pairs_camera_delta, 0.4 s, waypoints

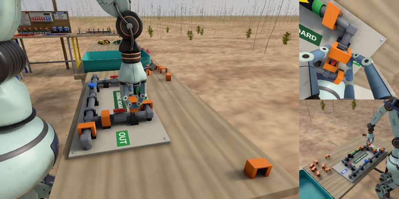R -55 16 604, 1 90 44, 23 43 -87, 29, tips 0 -56 146, 4 4 147, -5 4 146. Base. Camera 1197, -1 -90 -43

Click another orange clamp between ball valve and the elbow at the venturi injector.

position x=+0 y=+4 z=+2 rotation rx=+0.1 ry=-0.1 rz=+0.1 grip=+18 thumb thumb_x=+0 thumb_y=+45 thumb_z=-13 index index_x=-41 index_y=-26 index_z=-51 middle middle_x=+40 middle_y=-25 middle_z=-49 | base forward=+0 left=+0 turn_left=+0.0
